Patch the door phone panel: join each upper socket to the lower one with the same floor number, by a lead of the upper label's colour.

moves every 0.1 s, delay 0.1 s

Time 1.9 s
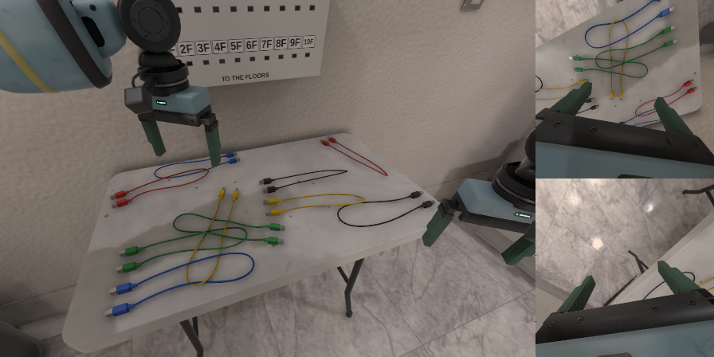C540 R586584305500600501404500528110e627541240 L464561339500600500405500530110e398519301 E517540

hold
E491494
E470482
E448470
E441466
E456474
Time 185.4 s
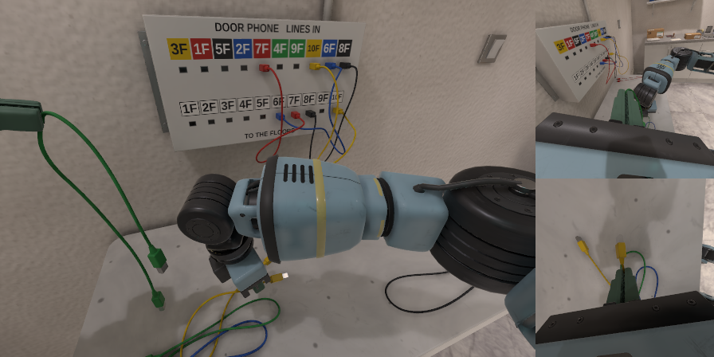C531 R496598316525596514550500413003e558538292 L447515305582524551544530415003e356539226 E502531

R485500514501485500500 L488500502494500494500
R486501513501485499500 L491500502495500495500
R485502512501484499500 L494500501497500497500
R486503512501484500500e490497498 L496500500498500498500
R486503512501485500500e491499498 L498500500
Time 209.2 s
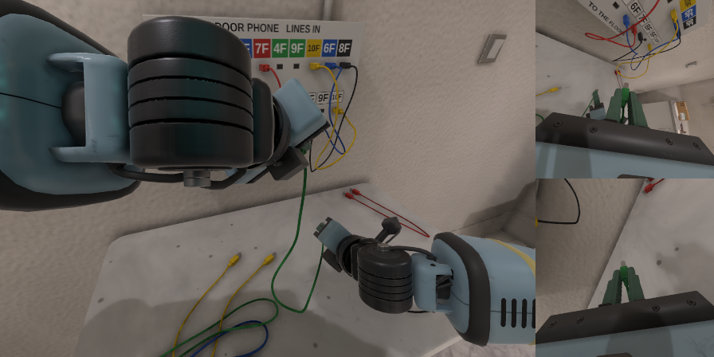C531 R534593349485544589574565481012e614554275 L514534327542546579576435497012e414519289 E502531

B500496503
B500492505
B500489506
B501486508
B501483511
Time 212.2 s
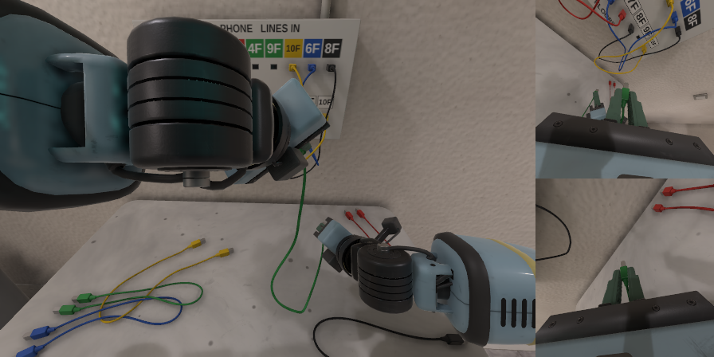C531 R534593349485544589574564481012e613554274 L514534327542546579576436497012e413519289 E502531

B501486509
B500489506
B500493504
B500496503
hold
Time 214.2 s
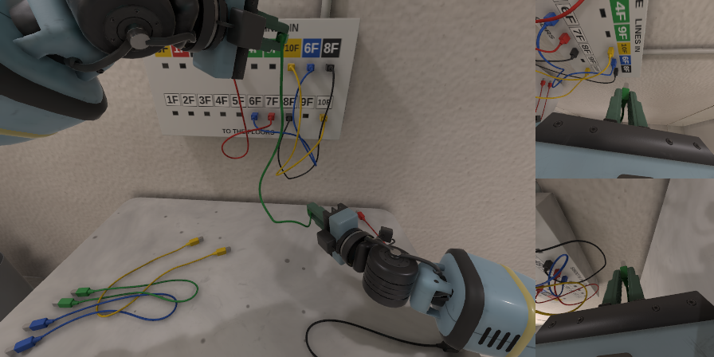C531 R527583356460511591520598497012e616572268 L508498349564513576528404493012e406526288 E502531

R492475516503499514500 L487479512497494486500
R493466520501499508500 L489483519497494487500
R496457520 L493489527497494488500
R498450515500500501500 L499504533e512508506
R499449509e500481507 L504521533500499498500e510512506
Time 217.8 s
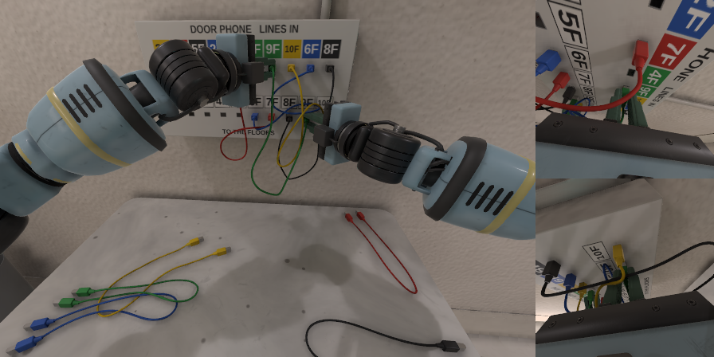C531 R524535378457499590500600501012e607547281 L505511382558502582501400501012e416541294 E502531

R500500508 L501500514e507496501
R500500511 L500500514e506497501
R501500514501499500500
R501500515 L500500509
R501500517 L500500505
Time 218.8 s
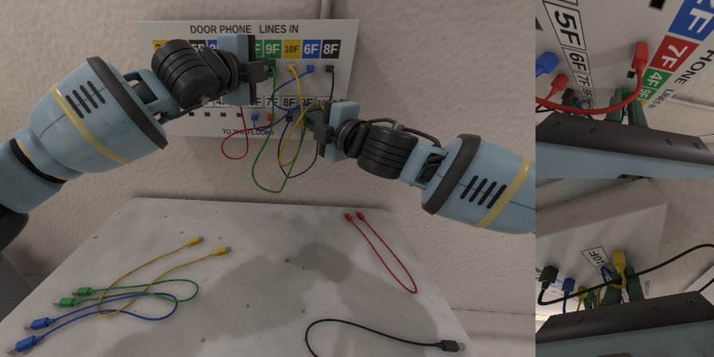C531 R524535381455499589500600501012e606546281 L505511383558502582502400501012e417540295 E502531

hold
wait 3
R500499501 L499500501
R500500498 L499500498
R500500497 L499500497
hold
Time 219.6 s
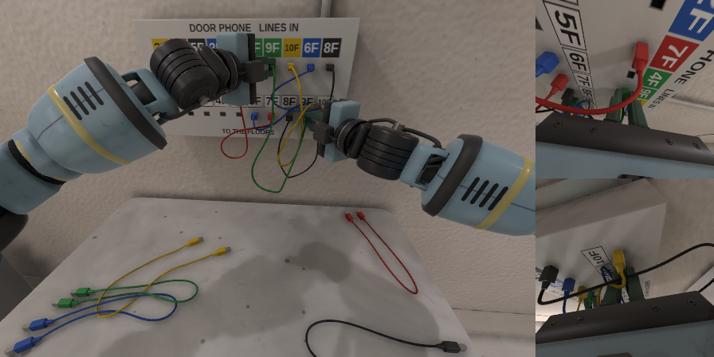C531 R524535380456499590500600501012e606546280 L505511382558501582501400501012e416540294 E502531

hold
R500499497500501500516 L499500498500500500516
hold
hold
hold
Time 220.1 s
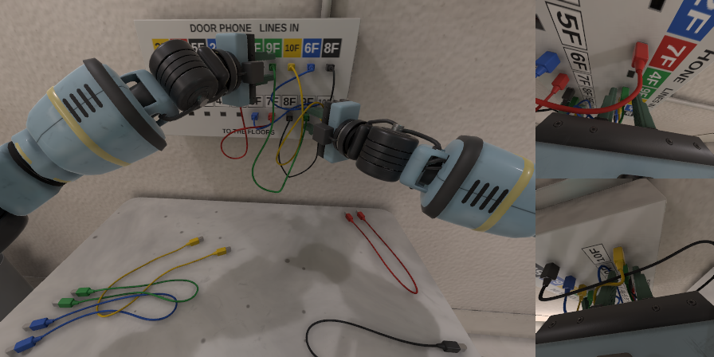C531 R524534379457499590500600501028e606547281 L505511381557501582501400500028e416541294 E502531

L500501500
R501500500500499500500 L499500499
R506500491 L493500492
R513500477 L485500479e477502493
R512500474 L483500477
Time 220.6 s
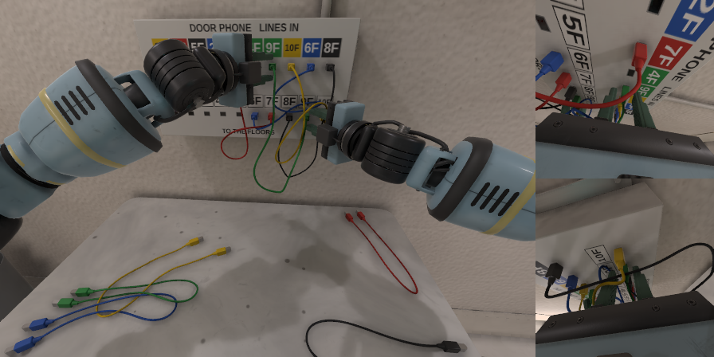C531 R526535376456499590500600501028e608547279 L503511379557501582501400501028e415541293 E502531

R505499486 L491499487
hold
hold
hold
hold
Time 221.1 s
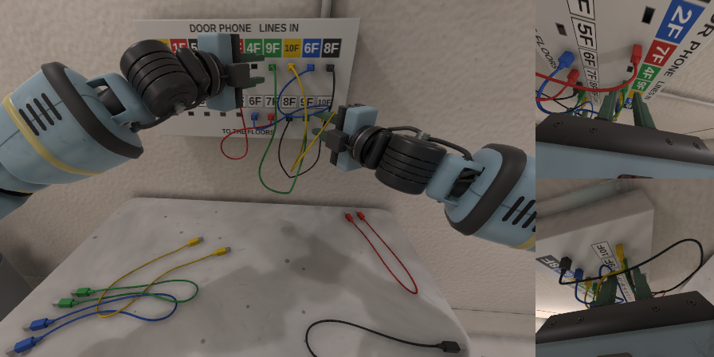C531 R528535371456499590500600501028e613548276 L499511374557501582501400501028e408542291 E502531

hold
hold
hold
hold
hold
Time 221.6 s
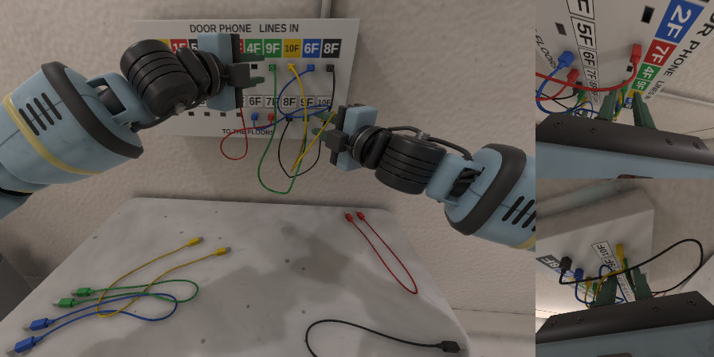C531 R528535371456499590500600501028e613548276 L499511374557501582501400501028e408542291 E502531

hold
hold
hold
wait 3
R498500500
R494500501
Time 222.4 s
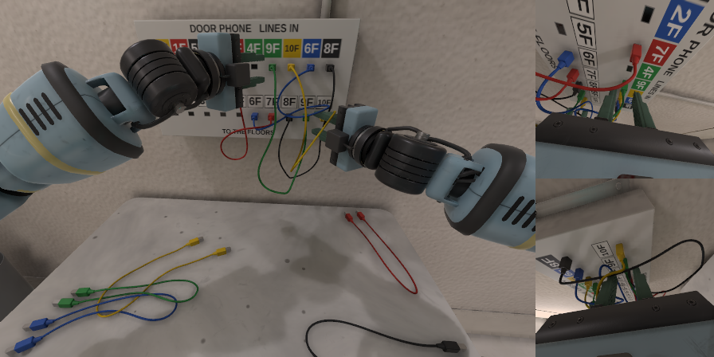C531 R528535371456499590500600501028e613548276 L499511374557501582501400501028e408542291 E502531

R489500501
R486500501
R484500501
R484500502
R486500504
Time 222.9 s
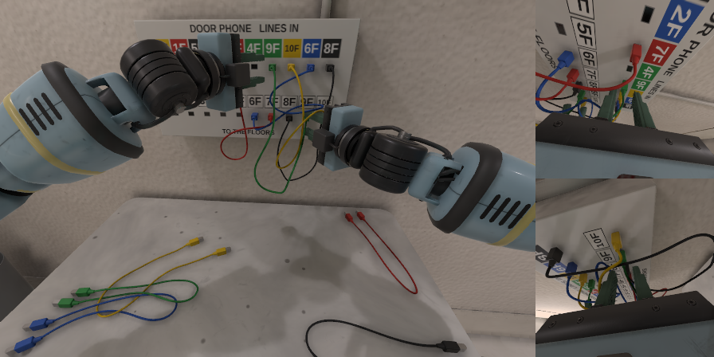C531 R521535372456499590500600501028e609548279 L499511374557501582501400501028e408542291 E502531

R489500506
R491500510e488494507
R492500513e489494506
R493499513500500499500e487497507 L500500500
R495500511e490499505
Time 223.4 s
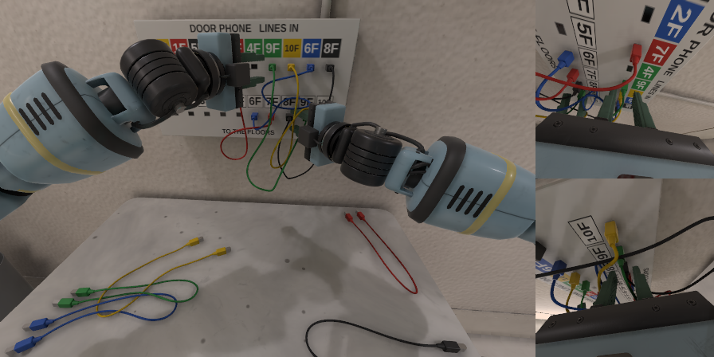C531 R516535377456499590500600501028e602547283 L499511374557501582501400501028e408542291 E502531

R496500508
R497500505
hold
hold
hold
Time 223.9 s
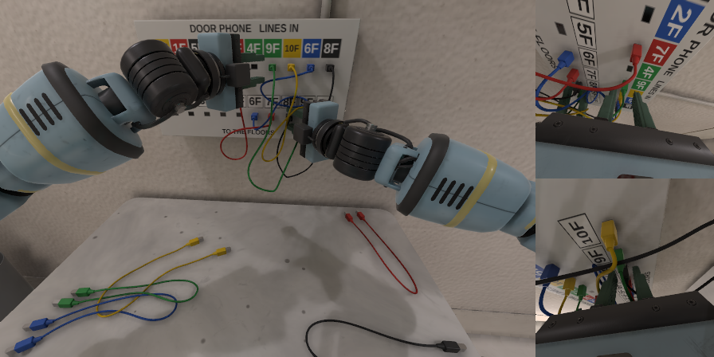C531 R514535380456499590501600501028e599547284 L499511374557501582501400501028e408542291 E502531

hold
R500500501
hold
hold
hold
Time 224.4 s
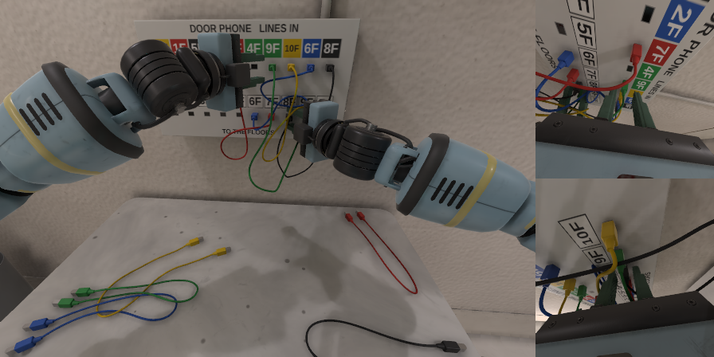C531 R514535380456499590500600501028e599547284 L499511374557501582501400501028e408542291 E502531

R500500500500500500472
hold
R500500500
hold
hold
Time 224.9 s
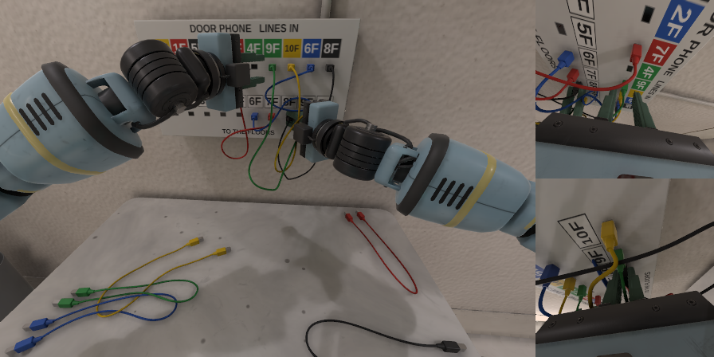C531 R514535380456499590500600501012e599547284 L499511374557501582501400501028e408542291 E502531

hold
R500500504
R501500508
R501500512
R501500515
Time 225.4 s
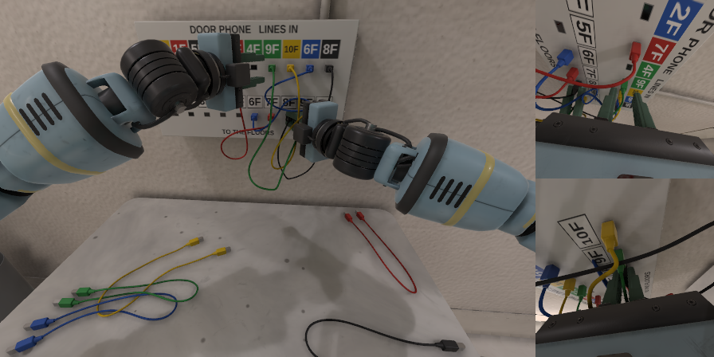C531 R514535381455499589500600501012e598547285 L499511374557501582501400500028e408542292 E502531

hold
R502500513
R502500509
R502500505
R501500504
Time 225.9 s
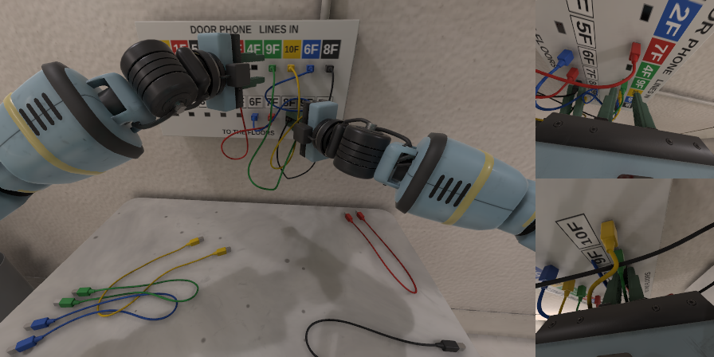C531 R514535381455499589501600501012e598547285 L499511374557501582501400500028e408542292 E502531

hold
hold
R501500501
R501500497
hold
hold
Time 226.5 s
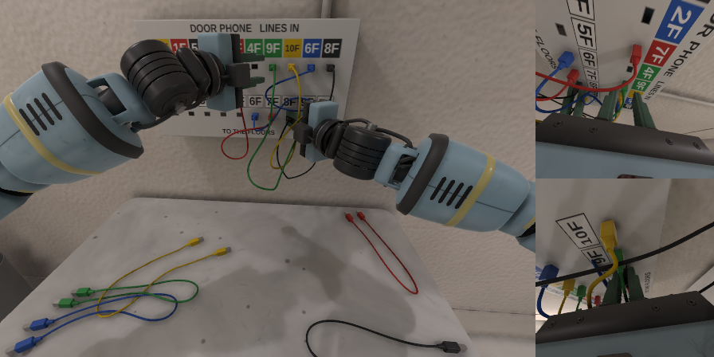C531 R514535380456499590500600501012e599547284 L499511374557501582501400501028e408542291 E502531

hold
hold
R501500497500500500510
hold
hold
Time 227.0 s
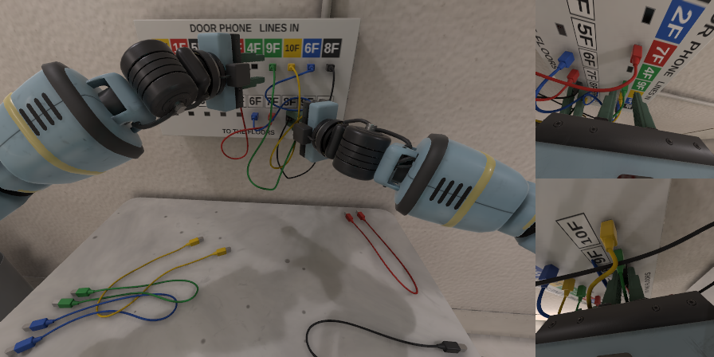C531 R514535380456499590500600502020e599547284 L499511374557501582501400501028e408542291 E502531

hold
R500500500
R501500499
R503500497
R508500489
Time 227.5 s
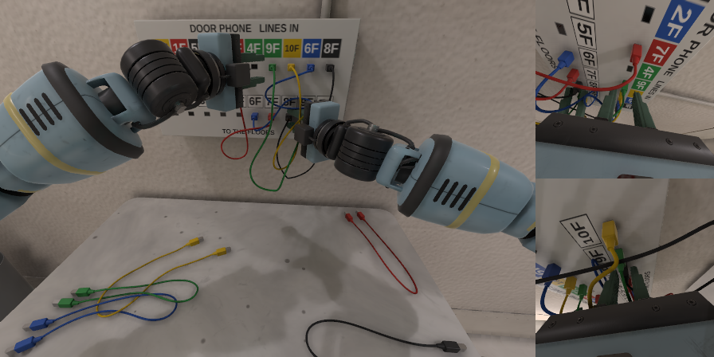C531 R514535380456499590500600501022e599547284 L499511374557501582501400501028e408542291 E502531

R514500480
R521500476
R525500477
R525500479
R523500479e524496482
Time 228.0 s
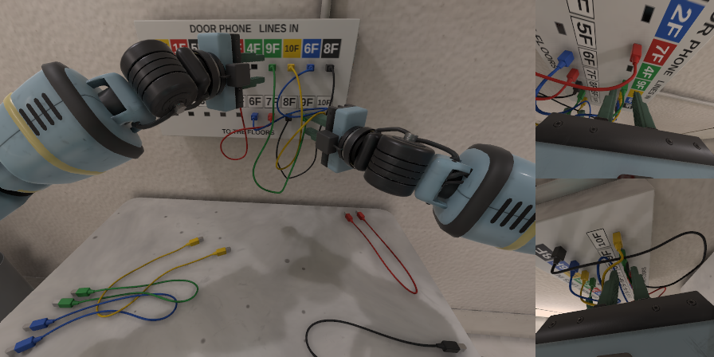C531 R524535369456499590500600502022e610548278 L499511374557501582501400501028e408542291 E502531

R518500479
R514500480
R509501485
R505500491
hold
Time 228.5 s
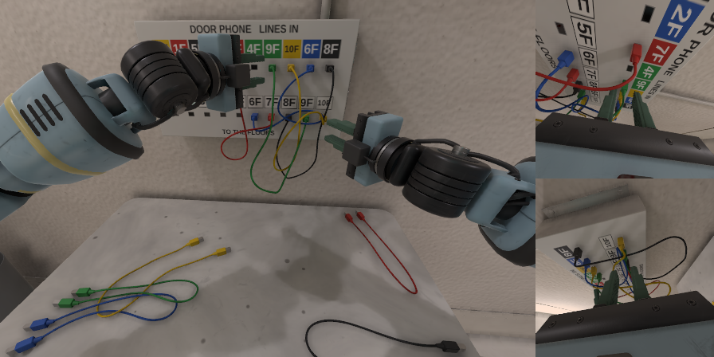C531 R533535359456499590500600501022e621548269 L499511374557501582501400501028e408542291 E502531

R500500499
hold
hold
R507500489499500500493 L499490498500500500487
R515500476 L498479495
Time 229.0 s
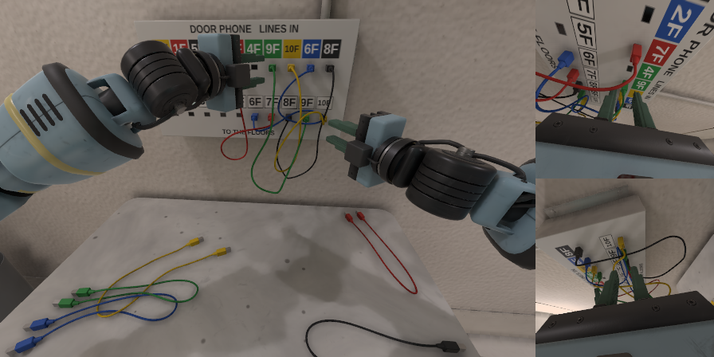C531 R533535358456499590500600501022e622548269 L499511374557501582501400501028e408542291 E502531

R522499463 L497470491
R524501457 L496465489e499476497
R515506461501494497500 L495464487e496475494
R504512469501488493500 L494468484500500501500
R496517477501485491500 L490486481499500505500
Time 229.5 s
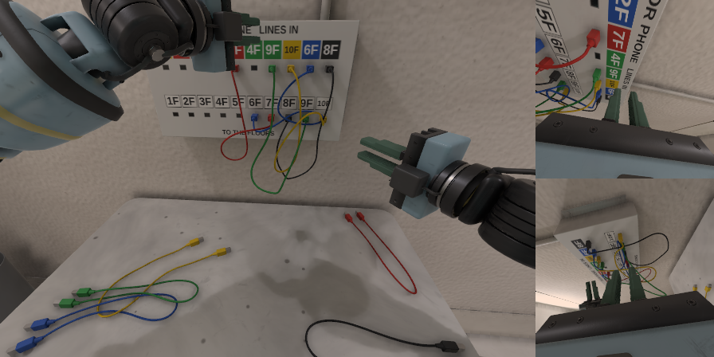C531 R542538338451500587504600502015e634548253 L497494369557501582501400500015e407532290 E502531

R492518481501484490500 L485505479498500510500
R490518483502484490500 L483516480497500513500
R490518485503484490500 L484520482497500514500
R490519486503484491500 L485522483497500513500
R491518487503484491500 L485524484497500513500e482497488
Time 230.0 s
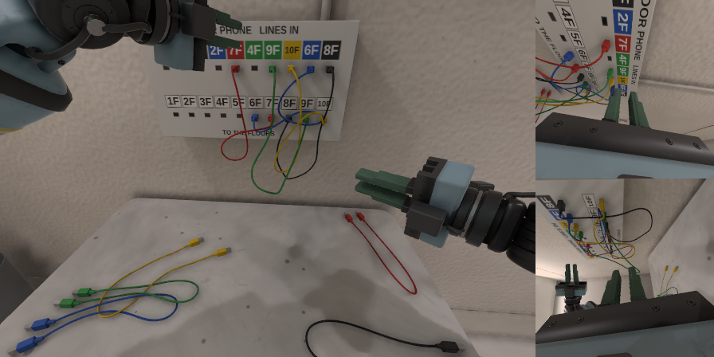C531 R538547329430508571519598508015e639545244 L490497359556514582519402504015e399528285 E502531

R490518487504484491500 L484525485497500513500e483497488
R489518486505484491500 L484524485497500513500e485498489
R489519486505484491500 L484524485497500513500e486497489
R489519487505484492500 L485525486497501513500
R489519488506484492500 L485525486496501513500
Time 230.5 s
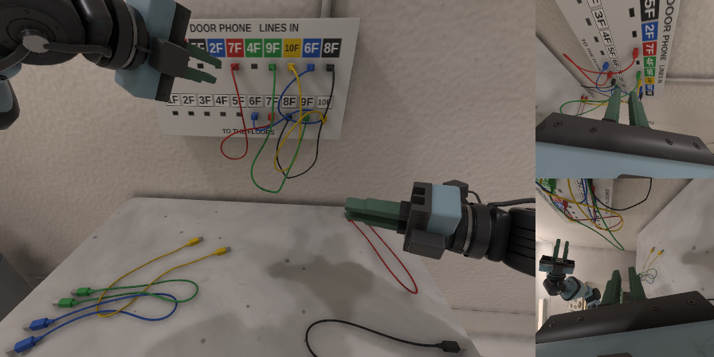C531 R532557320413517546531591526015e638532245 L480511349549533580545411509015e389526278 E502531

R489520488507484493500e493496512 L485526486496501513500
R489519487507484493500e495506512 L484526486497501513500
R488519487507485493500e494507513 L484526486497501514500
R488519488508485494500e491502515 L485526486496502513500
R489518488508485495500 L485526487496502512500
